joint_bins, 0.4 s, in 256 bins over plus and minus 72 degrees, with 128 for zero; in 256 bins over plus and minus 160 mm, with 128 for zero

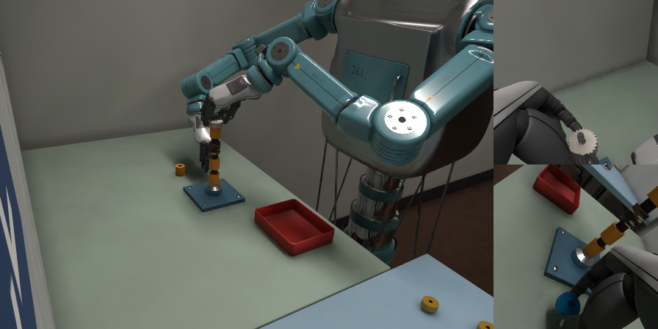R joints 46 52 -58 91 89 -53 -49, 464 -231 38, 0 0 -100, 33 94 0, 14, tips 15 26 125, 15 65 125, 7 45 62. L joints 62 6 -66 99 24 -78 88, 492 -122 207, 1 -50 -87, -100 -1 0, 19, tips 15 -22 124, 15 -70 126, 6 -43 74. Torso joints 324. Base. Camera 892 663 514, -48 -76 -43, -86 51 6

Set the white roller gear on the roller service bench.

125 125 128 123 128 131 123 43 127 117 130 127 138 131 128 128 128 128 128 128 128 128 128 128 7 129 118 126 130 137 126 128 128 125 128 128 128 128
